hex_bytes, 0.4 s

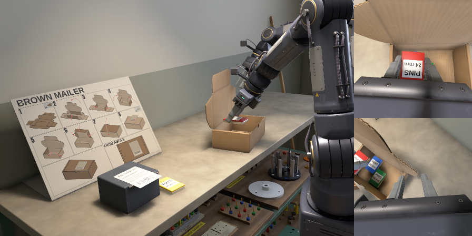R 249 264 1333, -58 81 -10, -17 0 99, 36. L 183 338 1132, -48 82 31, 55 1 84, 49. Base. Camera 1297, -1 28 96, 100 5 0

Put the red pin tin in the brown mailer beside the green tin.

7FC8057FF800800800AB68ADC698DB89B8067319AF800800800
